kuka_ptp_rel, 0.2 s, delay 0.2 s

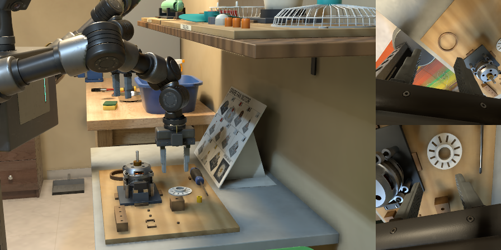R joints 110 -2 -123 77 -61 27 -119, 575 -44 102, -1 0 -100, 94 33 -1, 55. L joints 136 30 -100 135 -70 37 67, 361 182 282, 1 0 -100, 76 -65 0, 55. Torso joints 683. Base. Camera 822 -1457 558, -14 96 -22, 99 14 -1

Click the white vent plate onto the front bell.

R: PTP_REL {A1 -0.87, A2 -0.86, A3 -0.47, A4 -1.36, A5 0.31, A6 -0.01, A7 -0.20}
L: PTP_REL {A1 0.04, A2 0.06, A3 0.03, A4 0.09, A5 0.02, A6 0.02, A7 0.06}
